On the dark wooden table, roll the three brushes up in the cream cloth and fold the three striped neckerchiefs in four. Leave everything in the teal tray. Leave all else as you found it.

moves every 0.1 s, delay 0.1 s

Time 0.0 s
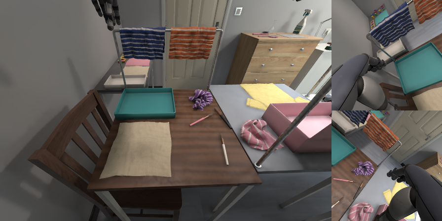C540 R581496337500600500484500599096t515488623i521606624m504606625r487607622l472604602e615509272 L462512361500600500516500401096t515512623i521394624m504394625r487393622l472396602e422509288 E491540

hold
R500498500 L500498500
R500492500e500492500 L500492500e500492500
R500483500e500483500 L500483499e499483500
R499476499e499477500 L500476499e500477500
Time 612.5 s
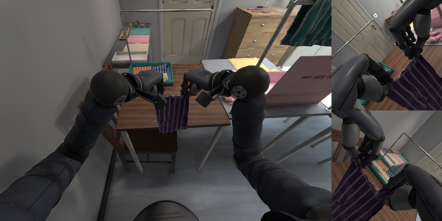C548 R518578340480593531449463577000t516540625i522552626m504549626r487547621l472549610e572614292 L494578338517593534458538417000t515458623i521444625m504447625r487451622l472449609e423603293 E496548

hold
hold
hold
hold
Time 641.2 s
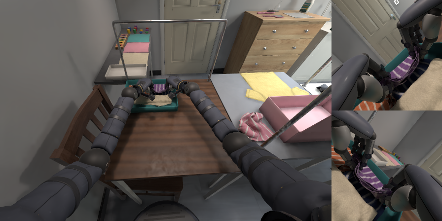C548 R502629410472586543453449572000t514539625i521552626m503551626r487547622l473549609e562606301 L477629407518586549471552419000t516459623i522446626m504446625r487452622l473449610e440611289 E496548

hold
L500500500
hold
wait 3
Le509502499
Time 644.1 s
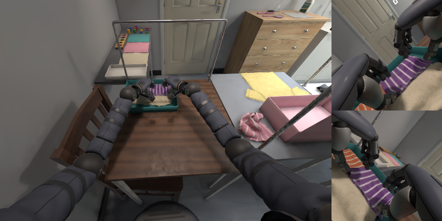C548 R502625403472586542453449572035t515522624i521572625m504572625r487573622l472575609e565610297 L478625400517586548471551419034t515477624i521429626m504428626r488428622l473426610e435614285 E496548

R500484496t500494500i500505500m500505500r500505500l500505500 L500484496501500499500t500506500i500494500m500494500r500494500l500494500e488496502
R500482500501500500500t500496500 L500481499501500499500t500503500i500497500m500497500r500497500l500498500e486492506
R500480501502500501500t500495500i500505500m500505500r500505500l500505500 L499480501502500499500t501506500i500494500m500494500r500494500l500494500e485489507
R500480501 L499481502t501503500i500498500m500498500r500498500l500498500e485488508
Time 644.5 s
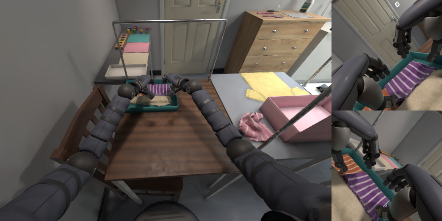C548 R502617401472585544453448571046t515516624i521577625m504577625r487578622l472580610e566610297 L478617399518585549471552420045t514483624i521423626m504423626r488422622l473421610e430612286 E496548

R500480501501500501500t500495500i500505500m500505500r500505500l500505500e504493506 L499480501t500506500i500494500m500494500r500494500l500494500e485487508
R500481501501500501500m500504500 L499481501501500500500t500505500i500496500e486487508
R501488500 L499488501
L499495501501500499500
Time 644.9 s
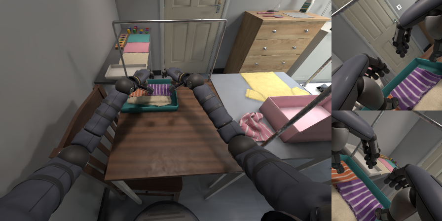C548 R502609402470584546454446570057t515511624i521582625m504583625r487583622l472586610e567608299 L477610399518584551472554421057t515489624i521417626m504417626r487417622l473414610e423607290 E496548

L499499500
hold
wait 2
R498500500
R497500501
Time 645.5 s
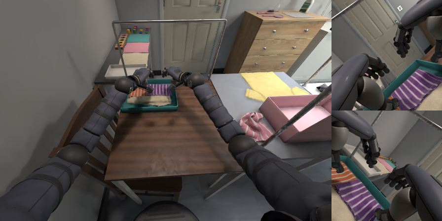C548 R502609402470584545454446570057t515511624i521583625m504583625r487583622l472586610e567607299 L477609399519584551472555421058t515490624i521417626m504416626r487416622l473414610e422607290 E496548

hold
hold
hold
Le504502499
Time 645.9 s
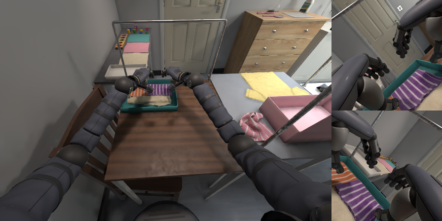C548 R502609402470584545454446570057t515511624i521583625m504583625r487583622l472586610e567607299 L477609399519584551472555421058t515490624i521417626m504416626r487416622l473414610e422607290 E496548

Le513508497
Le522512495
Le525513494
Le526511495
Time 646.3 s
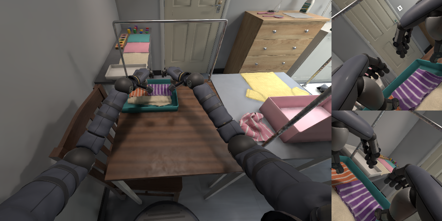C548 R502609402470584545454446570057t515511624i521583625m504583625r487583622l472586610e567607299 L477609399519584551472555421058t515490624i521417626m504416626r487416622l473414610e428610288 E496548

L499500500500500501500e522508496
hold
L500500500
hold
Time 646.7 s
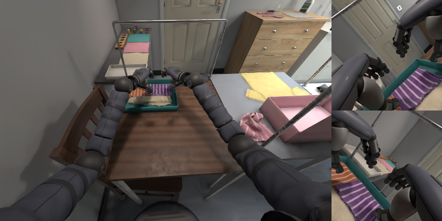C548 R502609402470584545454446570057t515511624i521583625m504583625r487583622l472586610e567607299 L477609399518584551471554421058t515490624i521417626m504416626r487416622l473414610e436613287 E496548

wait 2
B497500500
B489500500
B476500500
B463500500
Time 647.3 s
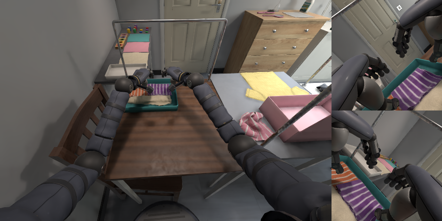C549 R502609402470584545454446571057t515511624i521583625m504583625r487583622l472586610e567607298 L477610399518584551471554421058t515490624i521417626m504416626r487416622l473414610e436613285 E496548

B452500499
B444500499
B439500499
B438500500
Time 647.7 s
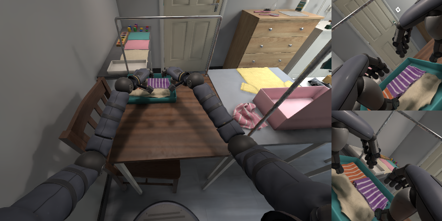C548 R502609402470584545454446570057t515511624i521583625m504583625r487583622l472586610e567607299 L477609399518584551471554421058t515490624i521417626m504416626r487416622l473414610e436613287 E496548

B439500500
B442500500
B449500499
B460500499
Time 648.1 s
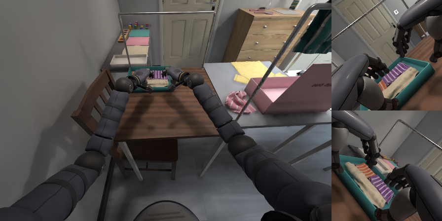C548 R502609402470584546454446570057t515511624i521583625m504583625r487583622l472586610e567607300 L477609399518584551471554421058t515490624i521417626m504416626r487416622l473414610e436613287 E496548

B472500499
B484500500
hold
hold
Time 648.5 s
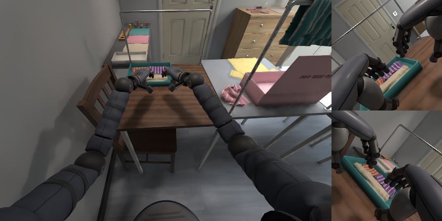C548 R502609402470584546454445570057t515511624i521583625m504583625r487583622l472586610e567607300 L477609400518584552472555421058t515490624i521417626m504416626r487416622l473414610e436613287 E496548

R500501501
hold
hold
hold
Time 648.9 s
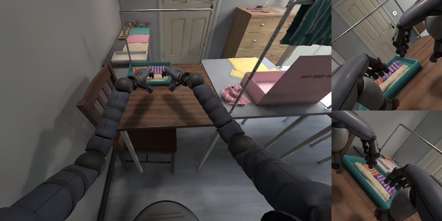C548 R502609402470584545454446570057t515511624i521583625m504583625r487583622l472586610e567607299 L477609399518584551471554421058t515490624i521417626m504416626r487416622l473414610e436613287 E496548

hold
hold
R504496498500501500500t500497500i500503500m500503500r500503500l500503500 L498496498t500503500i500497500m500498500r500498500l500498500
R507493496500502500500t500496500r500504500 L495493496500499500500t500504500i500496500m500497500r500497500l500497499e491498500
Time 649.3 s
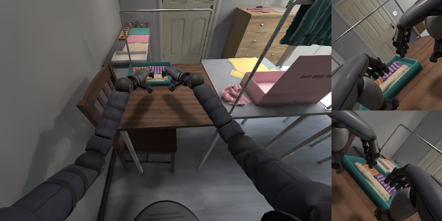C548 R502609402470584545454446570057t515511624i521583625m504583625r487583622l472586610e567607299 L477609399518584551471554421058t515490624i521417626m504416626r487416622l473414610e436613287 E496548

R509491496500502500500t500495500i500505500m500505500r500505500l500504499 L494491495t500505500i500495500m500495500r500495500l500496499e487497501
R509492496500502500500m500502500 L494492496500499500500e488497501
R508492496500502500500t500495500i500505500m500505500r500504500l500504499 L494492496499499500500t500504500i500496500m500495500r500495500l499495498e489497501
R508492496500503499500t500497500m500503500 L494492496499499500500t500504500i500496500m500496500r500496500l500495498e489497501
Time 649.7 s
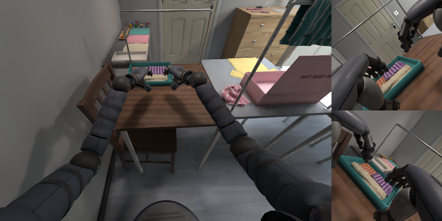C548 R505606401471584546457446572067t515506624i521588625m504588625r487588622l473589609e569608298 L475606398518584552473554421067t515494624i521412626m504412626r487411622l473411609e432612287 E496548

R509491496t500495500i500505500m500505500r500505500l500506498 L495492496500499500500t500505500i500495500m500496500r500496500l500495498e489496501
R508492496499502500500t500497500i500503500r500503500l500503499 L494492496500499500500t500504500m500496500r500496500l499494498e488496501
R508492496499502500500t500495500i500505500m500505500r500505500l500504498 L494491496500499500500t500504500i500496500m500496500r500496500l499494498e488496501
R509492496500502500500i500502500m500503500r500503500l500502499 L494492496t500504500i500496500m500495500r500496500l499495498e489496501
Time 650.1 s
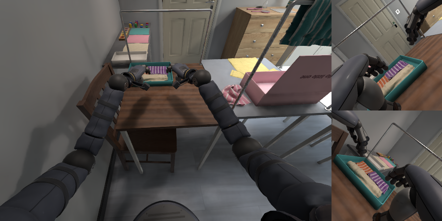C548 R509602399473584547459446573076t515501624i521593625m504592625r487593622l473595607e571608298 L472603396517584551474554420078t515499624i521407626m504407626r487406622l473407608e427610287 E496548

R509492496500503500500t500495500i500505500m500505500r501505500l500504498 L495492496499499500500t500504500i500495500m500496500r500496500l500496498e492497500
R508492496i500503500m500503500l499504498 L495492495t500504500i500496500m500496500r500496500l500496498
R508492496500502500500t500495500i499505500m500505500r500505500l499506497 L494492495500499500500t500504500i500496500m500496500r500496500l500496498
R509492497500502499500 L494492496500499500500t500504500i500497500m500495500r500495500l499495498
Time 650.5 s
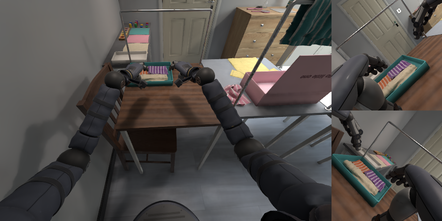C548 R513599397475584547461446575087t515496624i522598625m504598625r488598622l473595607e573608297 L470599394516585551475553419088t515505624i521401626m504402626r487401622l473403606e423609288 E496548

R509492496499503499500t501495499i500503500m500505500r500505500l499507497 L495492496t500504499i500497499r500496500l499496498
R509491496t501497500i500503500 L495491496500499500500t500504499i500497499m500496500r500495499l500496498
R508492496500502500500t500496499i500505499m500505500r500505500l499506497 L494492496t500504499i500496499m500496500l500497498
R507492496500502500500t500497499 L494493496499499500500
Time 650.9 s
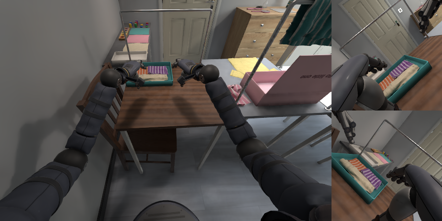C548 R517596396478585548464447577096t515491624i521603625m504603625r488603622l472600605e575608297 L468595392515585551476553419096t515510624i521399626m504397626r487396622l472397603e422609287 E496548

R504496498l500503498 L496495497
hold
R501500500
hold
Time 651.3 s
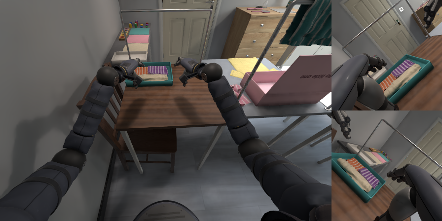C548 R519593395478585548465447577096t515488623i521605625m504606625r487607622l473602603e576608297 L466593391515585551477553418096t515512623i521394624m504394626r487394621l473398604e421608288 E496548

hold
hold
hold
hold
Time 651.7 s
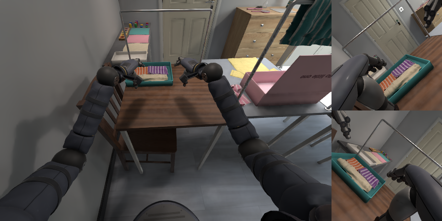C548 R519593395478585548465447577096t515488623i521605625m504606625r487607622l473602604e576608297 L466593391515585551477553418096t515512623i521394624m504394626r487394621l473398604e421608288 E496548

hold
hold
hold
hold
